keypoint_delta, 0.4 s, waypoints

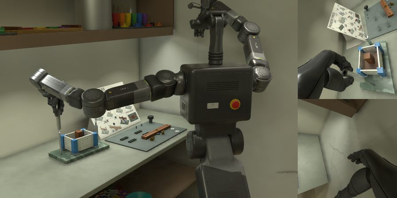R 304 107 2053, 0 100 0, -18 0 98, 96, tips 15 -12 123, 21 106 124, 4 106 125, -13 107 122, -28 104 102. L -451 451 1569, -1 100 5, -21 4 -98, 9, tips 16 -36 124, 25 -60 125, 7 -60 125, -10 -43 56, -22 -42 51. Base. Camera 1515, 0 24 97, 100 1 0

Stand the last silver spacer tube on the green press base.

R499500500501500500502501500 L500512501502499507498501489t503478492i497512496m499511495r500500500l501501500 B500500500
